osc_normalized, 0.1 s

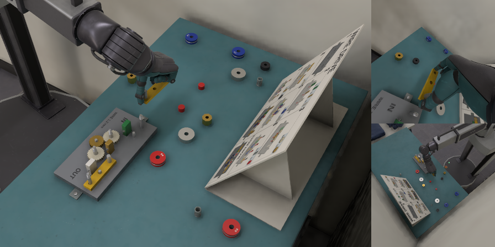R 653 110 96, 0 -4 -100, -9 100 -4, 55, tips 15 -6 123, 15 97 121, 7 32 71, -8 28 65, -17 31 57. Base. Camera 1210 -422 890, -41 48 -77, 75 66 1

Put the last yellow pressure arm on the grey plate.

[0.031, -0.143, -0.001, 0.001, 0.005, 0.029, 0.13, 0.000, 0.000, 0.000, 0.000, 0.000, 0.000, 0.000, 0.000, 0.000, 0.000, 0.000, 0.000, 0.000, 0.000, 0.000, 0.000, 0.000, 0.000]
